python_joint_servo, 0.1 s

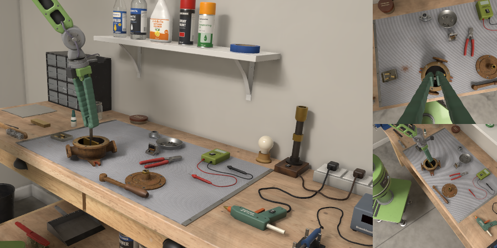R joints -23 27 117 9 26 152, 563 232 144, 15 14 -98, 68 -73 0, 7. Torso joints 104. Camera 756 -1140 549, 12 95 -28, 99 -11 5
arm.servo_j([-0.400, 0.463, 2.040, 0.159, 0.448, 2.654])
arm.gripper.move(0.007)
torso.move(0.104)

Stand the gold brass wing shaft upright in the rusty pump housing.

arm.servo_j([-0.400, 0.466, 2.041, 0.160, 0.445, 2.653])
arm.gripper.move(0.000)
